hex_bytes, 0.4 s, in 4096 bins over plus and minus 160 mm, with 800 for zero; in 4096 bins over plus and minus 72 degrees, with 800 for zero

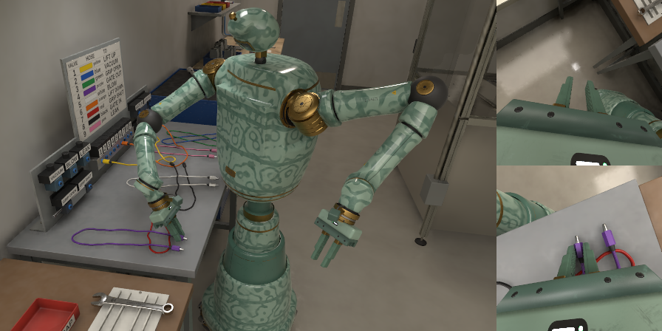R -193 810 992, 45 89 -12, -26 0 -97, 16. L 224 674 750, -40 87 -30, -60 0 80, 25. Base. Camera 827, 2 47 88, 100 -5 0

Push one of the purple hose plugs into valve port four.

8827F76B68047F5810FFF800800800800800800C5C800800800
